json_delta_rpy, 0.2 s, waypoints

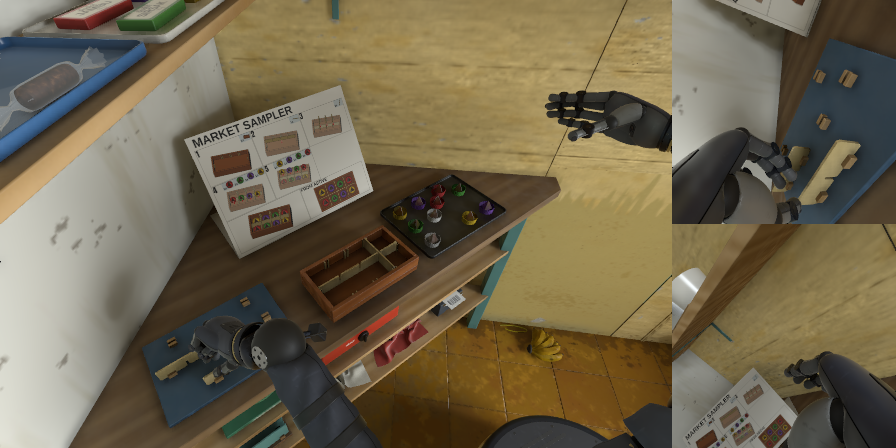R 489 18 368, 52 84 -19, 85 -53 0, 96, tips 15 -12 123, 21 106 124, 4 106 125, -13 107 122, -28 104 102. L 484 690 63, -1 55 -83, -99 -14 -9, 16, tips 15 -31 124, 24 -62 125, 7 -62 125, -10 -40 66, -21 -40 59. Camera 125 591 693, 65 -26 -71, -41 -91 -3

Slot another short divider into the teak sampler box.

{"right": {"position": {"x": 0.3, "y": -0.3, "z": -0.4}}, "left": {"position": {"x": 0.1, "y": 0.2, "z": -12.7}, "rotation": {"roll": 0.1, "pitch": 0.0, "yaw": -0.1}, "grip": 0.18, "thumb": {"thumb_x": -0.4, "thumb_y": 0.5, "thumb_z": 0.0}, "index": {"index_x": -0.2, "index_y": -0.6, "index_z": 0.0}, "middle": {"middle_x": 0.0, "middle_y": 0.1, "middle_z": 0.0}, "ring": {"ring_x": -0.1, "ring_y": -0.1, "ring_z": -0.5}, "little": {"little_x": 0.3, "little_y": -0.2, "little_z": -0.1}}}
